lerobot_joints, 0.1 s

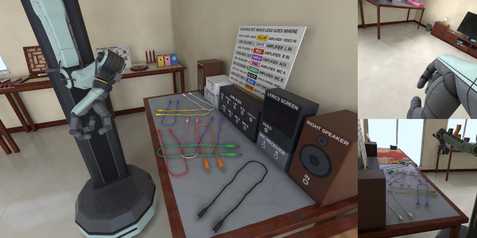R joints -26 -5 116 -43 -106 104, 474 32 984, 30 2 -95, 7 -100 0, 11, tips 22 35 128, 24 78 130, 8 52 90, -13 48 80. Torso joints 803. Base. Camera 1050 74 1310, -79 37 -49, 45 89 -6
{"j1.pos": -26.4, "j2.pos": -5.1, "j3.pos": 116.1, "j4.pos": -42.5, "j5.pos": -106.2, "j6.pos": 103.8, "grip.pos": 9, "thumb_x.pos": 22.5, "thumb_y.pos": 35.4, "thumb_z.pos": 128.4, "index_x.pos": 23.8, "index_y.pos": 77.9, "index_z.pos": 130.1, "middle_x.pos": 7.8, "middle_y.pos": 52.5, "middle_z.pos": 89.8, "ring_x.pos": -13.2, "ring_y.pos": 48.4, "ring_z.pos": 80.2, "t1.pos": 802.7, "forward.pos": 0.0, "left.pos": 0.0, "turn_left.pos": 0.0}

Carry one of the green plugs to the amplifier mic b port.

{"j1.pos": -26.4, "j2.pos": -5.0, "j3.pos": 116.1, "j4.pos": -42.6, "j5.pos": -106.3, "j6.pos": 103.8, "grip.pos": 9, "thumb_x.pos": 22.2, "thumb_y.pos": 36.0, "thumb_z.pos": 127.7, "index_x.pos": 23.8, "index_y.pos": 78.0, "index_z.pos": 130.1, "middle_x.pos": 7.8, "middle_y.pos": 52.5, "middle_z.pos": 89.9, "ring_x.pos": -13.2, "ring_y.pos": 48.4, "ring_z.pos": 80.3, "t1.pos": 802.7, "forward.pos": 17.7, "left.pos": 0.5, "turn_left.pos": 3.1}
